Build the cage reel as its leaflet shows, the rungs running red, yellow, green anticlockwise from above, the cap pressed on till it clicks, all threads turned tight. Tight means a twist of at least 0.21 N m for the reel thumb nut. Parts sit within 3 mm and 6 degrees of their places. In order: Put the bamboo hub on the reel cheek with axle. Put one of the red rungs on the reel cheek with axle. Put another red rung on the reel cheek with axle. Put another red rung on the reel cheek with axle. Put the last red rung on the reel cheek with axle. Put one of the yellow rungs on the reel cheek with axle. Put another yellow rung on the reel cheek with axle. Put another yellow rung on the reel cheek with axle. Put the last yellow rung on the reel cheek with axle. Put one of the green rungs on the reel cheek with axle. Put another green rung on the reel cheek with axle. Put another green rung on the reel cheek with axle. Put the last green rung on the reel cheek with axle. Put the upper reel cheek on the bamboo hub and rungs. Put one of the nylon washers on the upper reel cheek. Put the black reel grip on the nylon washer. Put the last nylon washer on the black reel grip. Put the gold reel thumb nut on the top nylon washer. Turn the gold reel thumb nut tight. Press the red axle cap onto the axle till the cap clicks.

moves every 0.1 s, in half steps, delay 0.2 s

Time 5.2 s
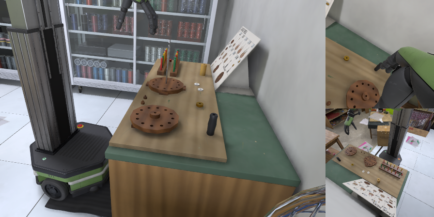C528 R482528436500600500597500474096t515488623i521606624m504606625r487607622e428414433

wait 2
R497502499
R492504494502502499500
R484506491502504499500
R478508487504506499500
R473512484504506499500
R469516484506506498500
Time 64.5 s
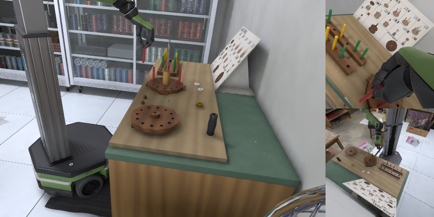C528 R486560511499600501599501514000t515540624i524555625m506554625r490543556e424487447

R552516407498522501500
R561520415499520496500
R567528425500514494500
R572536440500508489500
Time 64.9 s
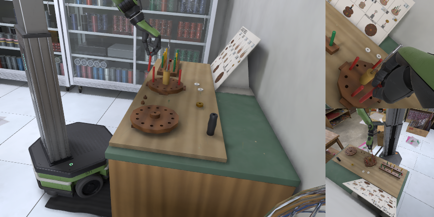C528 R496564491499600500600501498000t515540624i524555625m506554625r490543556e437472441

R565540462500506489500
R546542486499504492500
R526532501
hold
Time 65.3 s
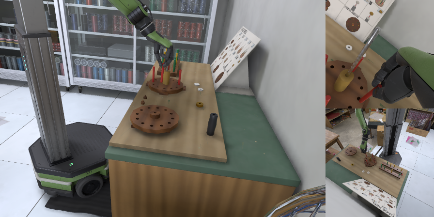C528 R508571481505600500600495493000t515540624i524555625m506554625r490543556e436477444

R505502502
hold
hold
R501506502500500500500
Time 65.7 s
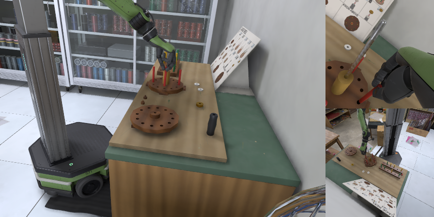C528 R510574481506600499600494493000t515540624i524555625m506554625r490543556e434484447

R501512504
R501516504
R501518502
R500520500
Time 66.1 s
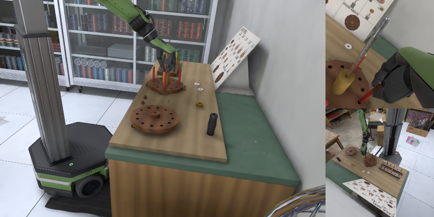C528 R510576482506600500600494493000t515540624i524555625m506554625r490543556e433487449

R499518498
R500510500
hold
R500500500
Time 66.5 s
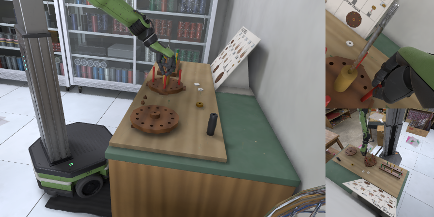C528 R510580482506600500600494493000t515540624i524556625m506554625r490543556e431490451

hold
Rt501507498i499496499m500497499
R500500500t500502500i500499500m500499500
Rt500499500i500501500m500501500
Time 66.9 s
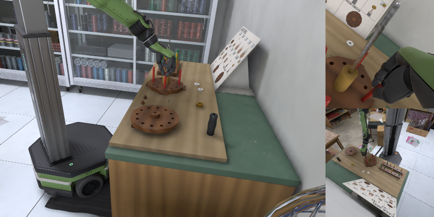C528 R510580482506600500600494493000t515540624i524556626m506554625r490543556e431490451

Rt500498500i500502500m500502500
Rt500497499i500503499m500503499
Rt500496500i500504500m500505500
Rt500493500i500506500m500507500r500498504
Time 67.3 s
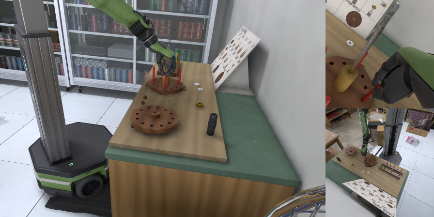C528 R510580482506600500600494493004t515538624i524558626m506557625r490543556e431491451

Ri500504500m500505500r500499505
Rr500499506
Rt500499500r500499506
hold
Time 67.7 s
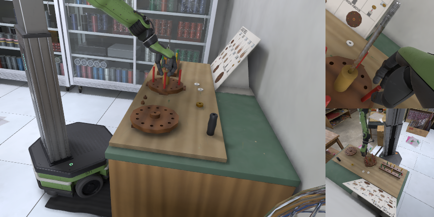C528 R510580482506600500600494493016t515531624i524563625m506563625r490541561e431491451

Rr500499503
hold
Rr500500501
hold
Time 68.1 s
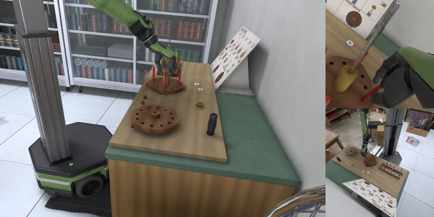C528 R510580482506600500600494493016t515531624i524563625m506563625r490540565e431490451

hold
R500482500
R496466501
R475456513499498503500
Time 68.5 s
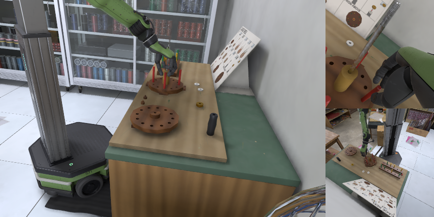C528 R510578482506600499600494493016t515531624i524563625m506563625r490540566e432489450

R451454528498494507500
R438460554498492507500
R440470576500490506500
R459478593499490503500
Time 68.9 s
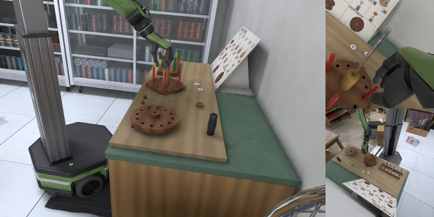C528 R502569488502600499600498496016t515531624i524563625m506563625r490540566e433480445

R481480602497490499500
R500484606497490499500
R515488607496490499500
R526492608495490504500
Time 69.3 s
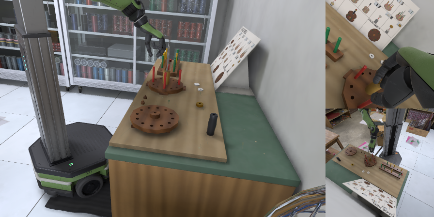C528 R498565509502600497600498504016t515531624i524563625m506563625r490540566e426495454

R529494606496488506500
R531500606494484508500
R531504606494480508500
R531512606495476510500
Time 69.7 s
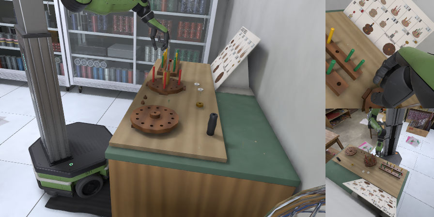C528 R504564531499600493599502513016t515531624i524563625m506563625r490540566e427514479

R529522604495472510500
R521532601495470510500
R513540591496470508500
R506542566498476505500
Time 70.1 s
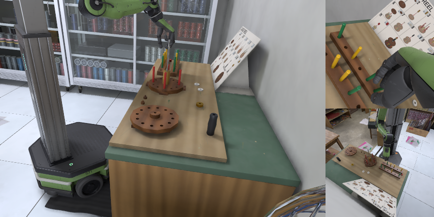C528 R510568553492599489594511532016t515531624i524563625m506563625r490540566e433520505

R501538540497484503500
R498522518499490503500
hold
hold
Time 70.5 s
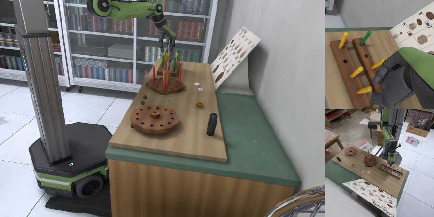C528 R511575563491598485588515544016t515531624i524563625m506563625r490540566e436521515

R497512503
R494524506500498500500
R494526506500496500500
R496520506500496500500
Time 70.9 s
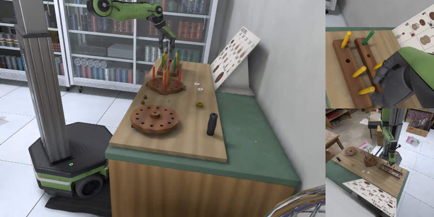C528 R510578564491599486588515545016t515531624i524563625m506563625r490540566e435521516

R499510503
R500504500
hold
Rt500505500i500496500m500497500
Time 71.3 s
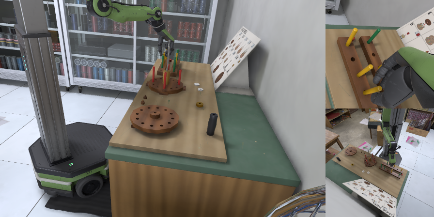C528 R510581564491598485587515547016t515531624i524563625m506563625r490540566e435521516

Ri500495500m500496500
Rt500505500m500496500
Rt500505500i499495500m500496500
Rt500505500i499495500m500496500
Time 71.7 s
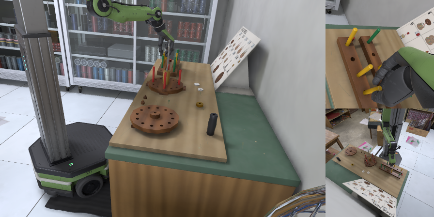C528 R510581564491599485587515547008t515536625i524559625m506559625r490540566e435521516

Rt500505500i500495500m500496500
Rt500501499i500499499m501500500
Rt501506498i499498499m500499499r500500499
Rt501510496i499497498m500497498r500500497
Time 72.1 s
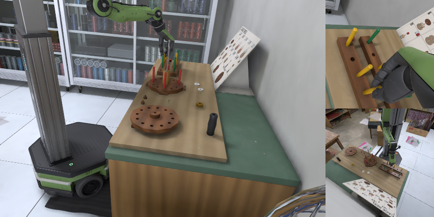C528 R510581564491599485587515547002t515538625i524555626m506557626r490540566e435521516

Rm499496498
Rr500500497
Rt500507498i499496499m500495498r500500497
hold
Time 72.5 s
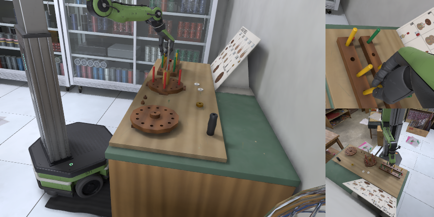C528 R510581564491599485587515547000t515541624i524555625m506557625r490540563e435521516

Rr500500497
hold
R500496500r500501497
R500484500
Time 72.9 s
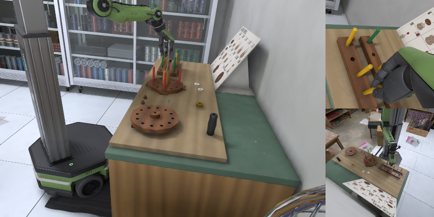C528 R510581564491599485587515547001t515540624i524555625m506557625r490540560e435521516

R500470500500502500500
R500462500r500501498
R501456497500504500500
R511444488500512500500
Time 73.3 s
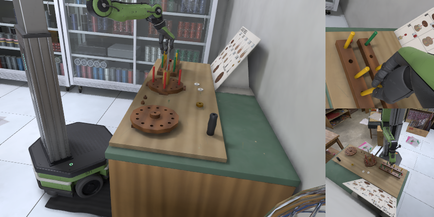C528 R510575564491599486588515546001t515540624i524555625m506557625r490541557e435521516

R524432477500520500500r500501499
R536428464501528497500
R542434451499532496500
R531446438499534496500
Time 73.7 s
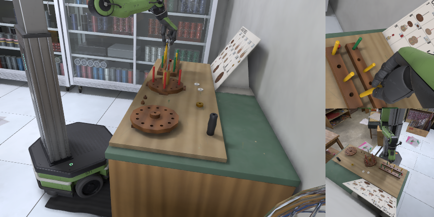C528 R514562560490599488593514533001t515540624i524555625m507557625r490543556e439519512

R518460430499534496500
R504476422499532496500
R501490419498532494500
R501502419498534494500
